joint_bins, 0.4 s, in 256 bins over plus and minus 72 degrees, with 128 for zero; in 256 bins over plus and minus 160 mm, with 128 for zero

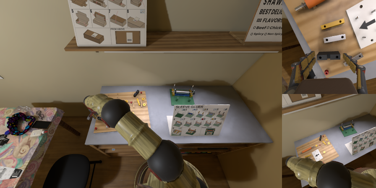R joints -63 46 24 61 0 48 66, 368 651 49, 1 1 -100, -6 -100 -1, 102. Torso joints 268. Base. Camera 49 218 931, 60 13 -79, 22 -98 1

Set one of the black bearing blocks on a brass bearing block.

128 128 128 128 128 128 128 120 128 128 128 128
